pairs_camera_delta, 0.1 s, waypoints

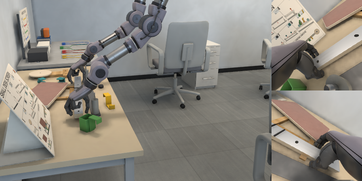R -360 -59 1797, 3 98 19, -98 7 -18, 56, tips 15 11 124, 24 82 125, 5 82 125, -11 40 66, -27 38 59. L -267 99 1360, 1 94 34, 98 -7 18, 56, tips 15 -11 124, 24 -82 125, 5 -82 125, -11 -40 66, -27 -38 60. Base. Camera 1336, -1 -94 -34

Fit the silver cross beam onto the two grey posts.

R: position x=+0 y=+2 z=+1 rotation rx=+0.2 ry=-0.4 rz=-0.1 grip=-11 thumb thumb_x=+0 thumb_y=+6 thumb_z=+0 index index_x=+0 index_y=-5 index_z=+0 middle middle_x=+0 middle_y=-5 middle_z=+0 ring ring_x=+0 ring_y=+0 ring_z=-1 little little_x=+0 little_y=+0 little_z=+0 | L: position x=+0 y=+1 z=+0 rotation rx=+0.0 ry=-0.4 rz=-0.1 grip=-11 thumb thumb_x=+0 thumb_y=-6 thumb_z=+0 index index_x=+0 index_y=+5 index_z=+0 middle middle_x=+0 middle_y=+5 middle_z=+0 ring ring_x=+0 ring_y=+0 ring_z=+0 little little_x=+0 little_y=+0 little_z=-1 | base forward=+0 left=+0 turn_left=+0.0
